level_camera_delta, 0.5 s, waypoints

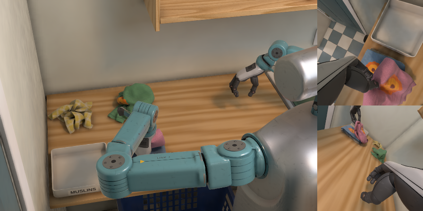R 343 1122 1423, 0 100 0, -100 0 6, 36, tips 15 21 124, 21 72 125, 4 72 125. L -36 1120 1137, 11 65 75, 9 -76 65, 0, tips 19 -33 126, 21 -50 125, 7 -48 125. Base. Camera 1234, 1 64 77, 100 -1 0

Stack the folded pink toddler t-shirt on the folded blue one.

R500500500500500500501t500500500i500500500m500500500 L508541464505499500499t500462482i497524488m498509495 B500500500
